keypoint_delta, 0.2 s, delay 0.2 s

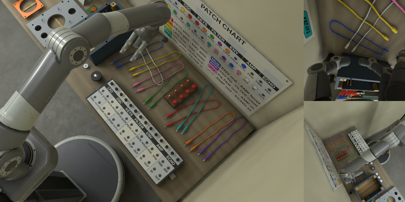R -67 1084 683, -28 95 17, -58 -2 -81, 20, tips 0 -23 158, 30 124 157, 0 21 160, -30 125 157. Base. Camera 1184, -2 95 32, 100 2 0

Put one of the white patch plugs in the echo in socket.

R510546514500497513481492518t500500500i500500500m500501500r500500500 B500500500
